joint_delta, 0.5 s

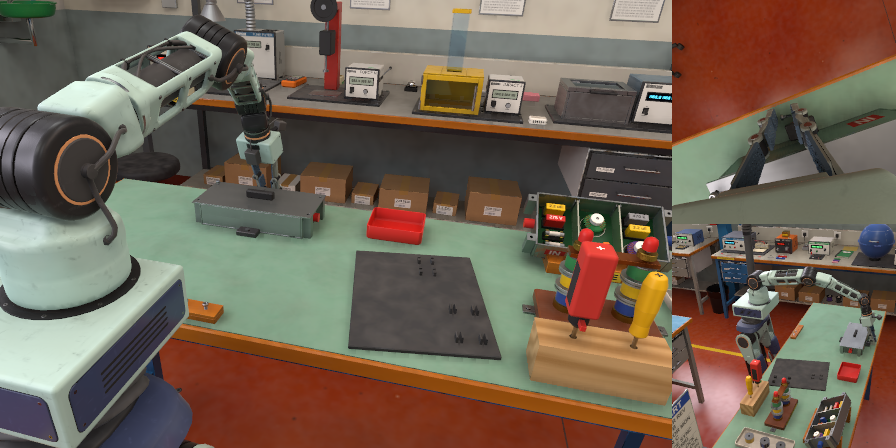R joints 5 75 25 49 -36 45 -152, 779 50 24, 29 -3 -96, -12 -99 0, 26. Torso joints 445. Base. Camera -371 -411 555, 87 21 -45, 25 -97 3

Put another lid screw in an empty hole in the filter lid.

R499502499498500500500487 B500500500
